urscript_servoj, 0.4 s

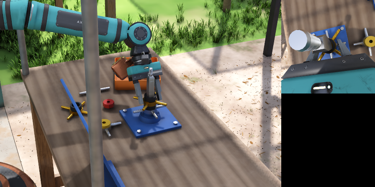R joints 15 5 100 -35 70 -93, 682 -284 91, -1 -55 -84, -100 1 0, 58. Camera 103 -1528 951, 34 78 -52, 92 -40 1
servoj([0.2538, 0.0919, 1.7388, -0.6036, 1.2222, -1.6251])
rq_move(120)

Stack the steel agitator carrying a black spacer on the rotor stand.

servoj([0.2528, 0.0760, 1.6133, -0.5805, 1.3398, -1.7064])
